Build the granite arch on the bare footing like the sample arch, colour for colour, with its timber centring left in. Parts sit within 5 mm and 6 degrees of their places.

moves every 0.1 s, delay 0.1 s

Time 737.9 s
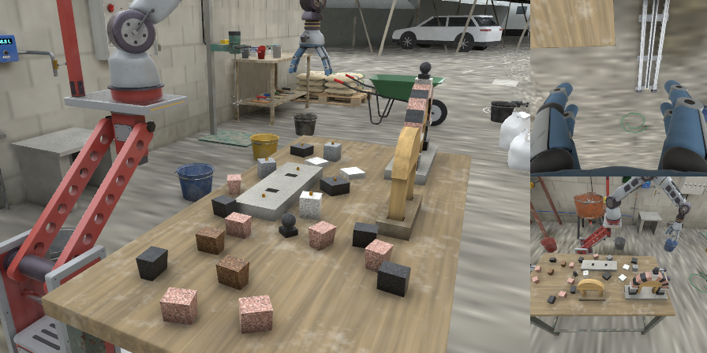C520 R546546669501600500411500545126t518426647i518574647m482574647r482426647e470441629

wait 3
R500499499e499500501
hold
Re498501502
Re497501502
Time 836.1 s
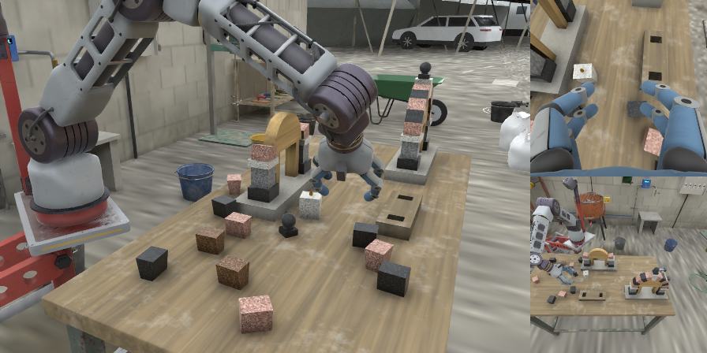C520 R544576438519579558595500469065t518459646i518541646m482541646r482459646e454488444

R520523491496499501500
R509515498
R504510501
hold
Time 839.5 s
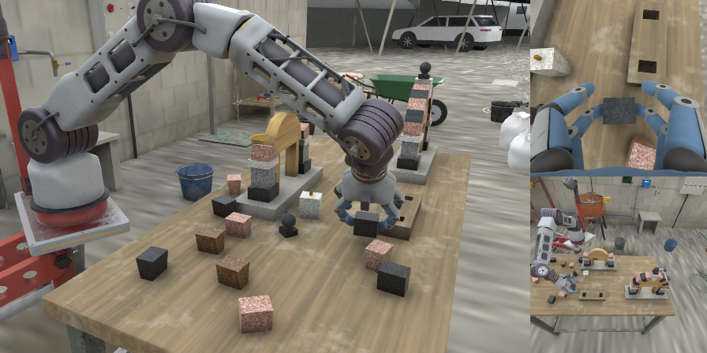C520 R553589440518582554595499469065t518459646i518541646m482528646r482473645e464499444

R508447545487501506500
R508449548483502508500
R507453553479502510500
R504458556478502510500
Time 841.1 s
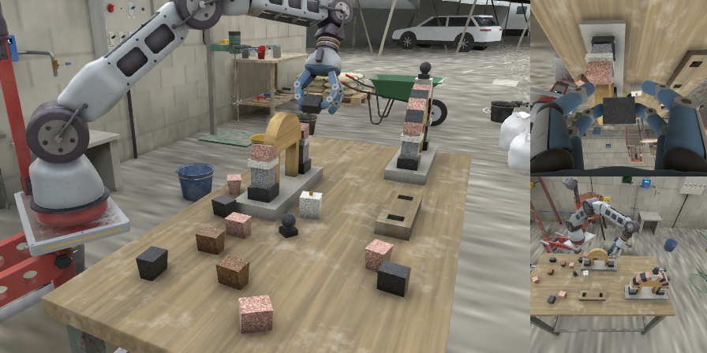C520 R533553526479588457590500456065t518459646i518541646m482528646r482473645e460492515

R491509505499500501500
R496507501
hold
hold
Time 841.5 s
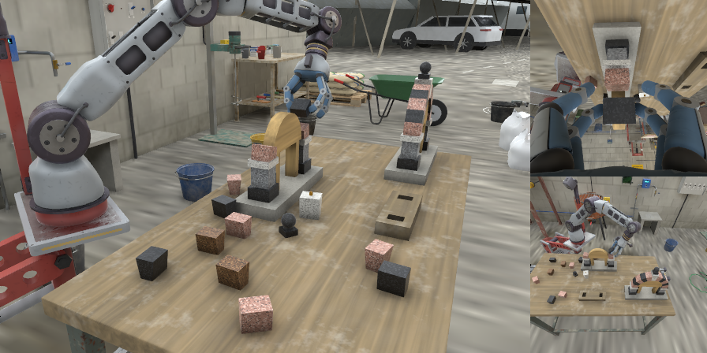C520 R527557531477586454590500456065t518459646i518541646m482528646r482473645e457491518

hold
R498504499
R497508498501501500500
R496511497
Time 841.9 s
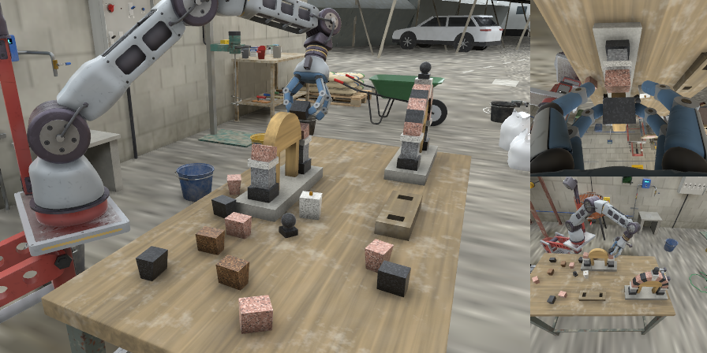C520 R527558530477586454590500456065t518459646i518541646m482528646r482473645e457491518

R497511497500501499500
R498511497
R499509497
R499507497
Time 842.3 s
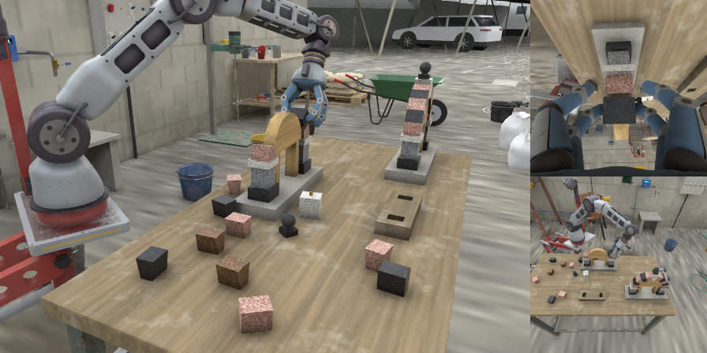C520 R526563529478586455589499455065t518459646i518541646m482528646r482473645e457489517

R499505498
R499504499
hold
hold
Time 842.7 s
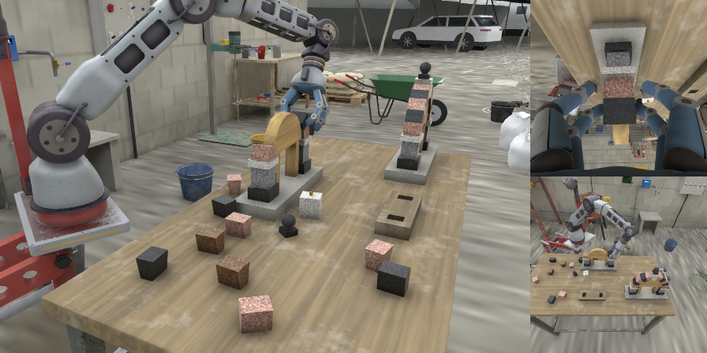C520 R526565528478586455589499455065t518459646i518541646m482529646r482473645e457489517

R500501499
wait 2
R500501500
Rm500514500r500486500
Rm500515500r500485500
Rm500517501r500484501
Rm500511500r500488500
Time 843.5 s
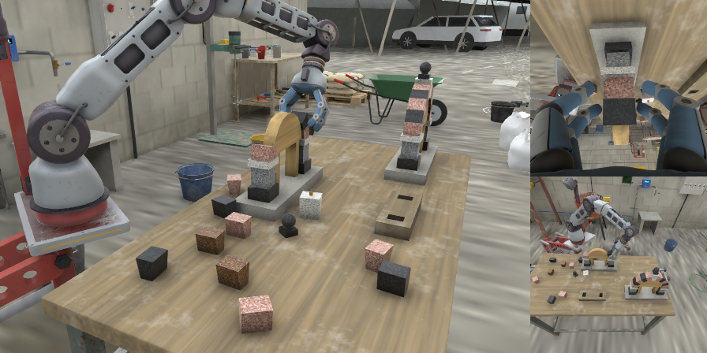C520 R526565528478586455589499455065t518459646i518541646m482539646r482463645e457489517

R500500500m500502500r500497500
Rm500497500r500501500
Rr500503501
hold
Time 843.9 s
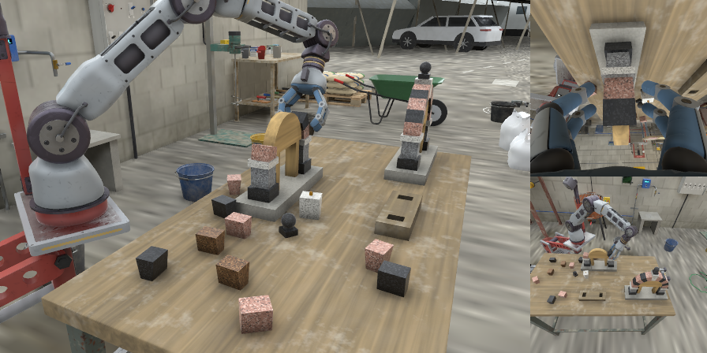C520 R526565528478586455589499455065t518459646i518541646m482543646r482457646e457489517

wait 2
R500496501m500499500r500501500
R501491502
R502482505m500499500
R503475505
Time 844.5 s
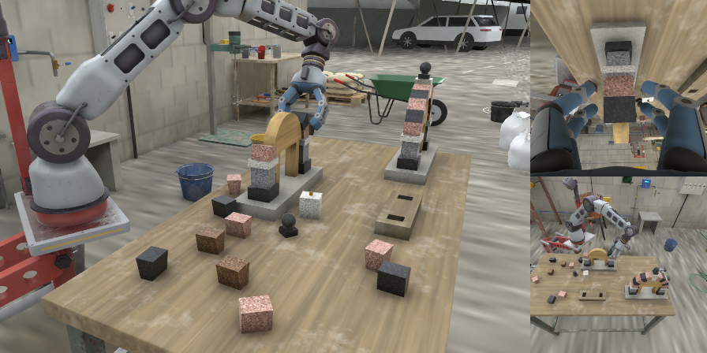C520 R526563528478586455589499454065t518459646i518541646m482541646r482459647e456489517

R500468501
R496466492501501500500
R488468478501503499500
R482474465501505497500
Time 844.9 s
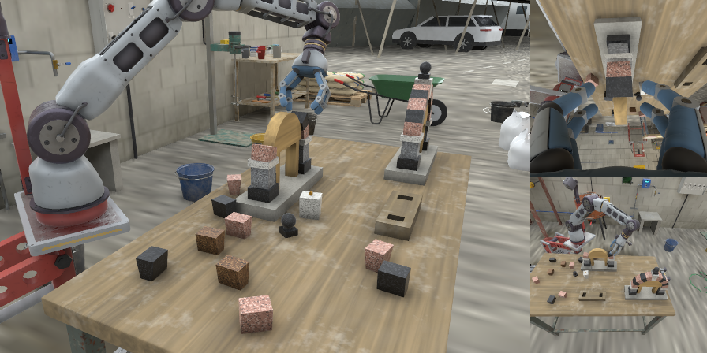C520 R526552529478587456589499454065t518459646i518541646m482541646r482459647e455487516

R474480454501508496500
R470485447501512494500
R468490442502516493500
R468493440503519492500
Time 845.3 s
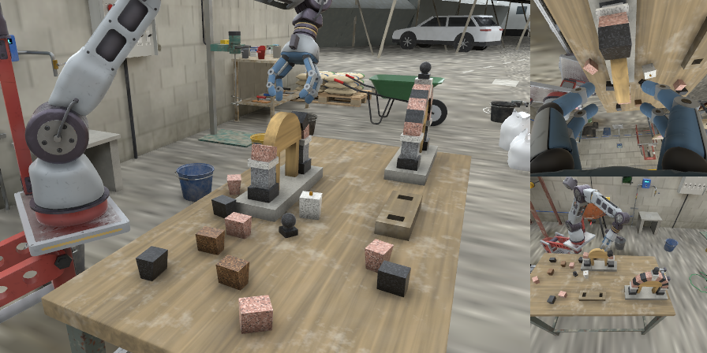C520 R516543512478589459583495445065t518459646i518541646m482541646r482459646e443473504

R468497440503521492500
R468500440503522492500
R468503441503522493500
R468505441504522493500
